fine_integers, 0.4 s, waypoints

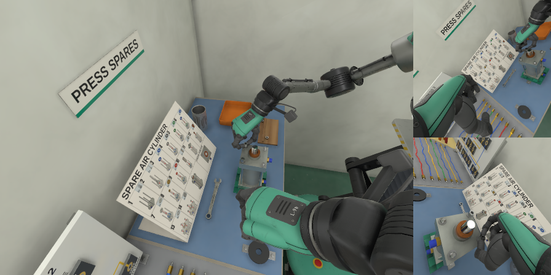R 514 4 182, 0 1 -100, 79 61 0, 2, tips 19 34 106, 20 57 107, 6 45 63, -10 43 56, -22 42 51. L 438 323 362, 1 0 -100, -91 42 -1, 32, tips 16 -15 108, 16 -79 108, 6 -43 74, -10 -40 66, -21 -39 59. Base. Camera 475 452 729, 25 -63 -74, -96 -26 -10
51371,379,18232,-13820,-28121,-89,232,1863,3404,10588,2002,5744,10682,617,4527,6286,-1024,4293,5604,-2190,4192,5104,43826,32252,36230,-16926,26355,-43,3159,1590,-1454,10757,1576,-7877,10771,627,-4349,7413,-953,-3991,6610,-2142,-3905,5948,0,0,0

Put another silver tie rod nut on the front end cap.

51255,98,18004,-22541,-21723,-78,0,1873,4191,10247,2066,4869,10235,619,4453,6265,-1059,4248,5557,-2131,4124,5118,43914,32228,36206,-16926,26357,-35,3161,1586,-1448,10762,1555,-7889,10772,629,-4350,7424,-956,-3983,6610,-2124,-3907,5952,6,-17,-2
